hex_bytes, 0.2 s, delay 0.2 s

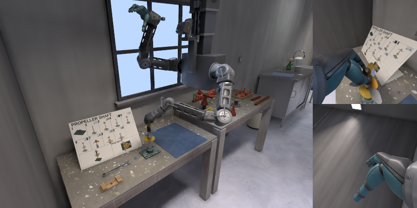R -95 -85 1048, -31 57 -76, -33 -81 -48, 96, tips 15 -12 123, 21 106 124, 4 106 125, -13 107 122. L -74 582 1089, -24 88 42, 88 1 48, 13, tips 16 -26 124, 15 -65 125, 7 -44 63, -10 -42 56. Base. Camera 851, -1 37 93, 100 3 0

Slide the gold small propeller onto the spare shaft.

800800800800800800000800800800800800800800800800800800800800800800800800800D907FA87C8197F578481A800800800800813808800800800
